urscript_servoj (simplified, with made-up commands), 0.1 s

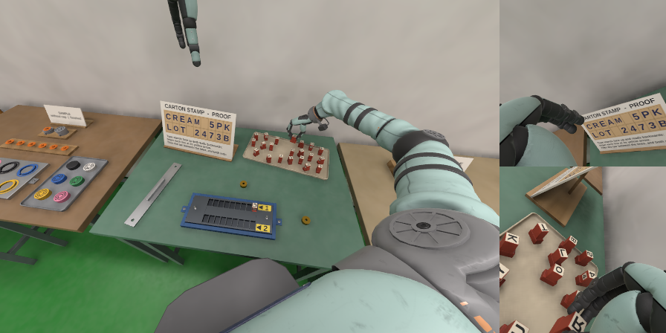R joints 46 71 -44 66 125 -65 -29, 547 -448 91, -2 0 -100, 78 62 -1, 13, tips 13 26 104, 20 52 105, 5 52 105. L joints 143 31 -96 77 -101 93 -134, 462 -74 471, 0 0 -100, -100 0 0, 81, tips 13 10 103, 20 -89 104, 5 -89 105. Torso joints 297. Base. Head -23 47. Camera 104 -34 571, 58 -26 -77, -39 -92 3
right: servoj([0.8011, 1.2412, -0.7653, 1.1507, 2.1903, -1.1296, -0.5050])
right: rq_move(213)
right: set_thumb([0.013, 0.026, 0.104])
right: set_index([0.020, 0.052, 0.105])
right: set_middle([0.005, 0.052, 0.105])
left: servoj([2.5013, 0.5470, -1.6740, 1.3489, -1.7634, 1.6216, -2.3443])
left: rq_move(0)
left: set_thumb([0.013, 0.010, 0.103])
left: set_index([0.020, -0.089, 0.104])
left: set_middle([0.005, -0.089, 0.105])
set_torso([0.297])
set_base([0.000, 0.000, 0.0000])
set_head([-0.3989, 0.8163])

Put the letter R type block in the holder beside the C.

right: servoj([0.8161, 1.2551, -0.7530, 1.2644, 2.3167, -1.3337, -0.5534])
right: rq_move(255)
right: set_thumb([0.014, 0.040, 0.099])
right: set_index([0.019, 0.045, 0.103])
right: set_middle([0.005, 0.045, 0.102])
left: servoj([2.5005, 0.5466, -1.6742, 1.3476, -1.7635, 1.6211, -2.3449])
left: set_middle([0.005, -0.090, 0.105])
set_base([0.000, 0.000, 0.0002])
